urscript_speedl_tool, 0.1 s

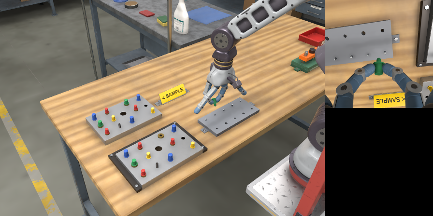R 184 641 840, -1 100 1, -87 -1 -50, 126, tips 18 -103 128, 18 103 128, -18 12 148, -18 -14 148. Camera 757, -1 62 78, 100 2 0

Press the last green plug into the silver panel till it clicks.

speedl(in_tool([-0.012, 0.056, -0.004, 0.34, -0.61, -1.02]), a=5)
rq_move(0)
set_thumb([0.000, 0.000, 0.000])
set_index([0.000, 0.000, 0.000])
set_middle([0.000, 0.000, 0.000])
set_ring([0.000, 0.000, 0.000])
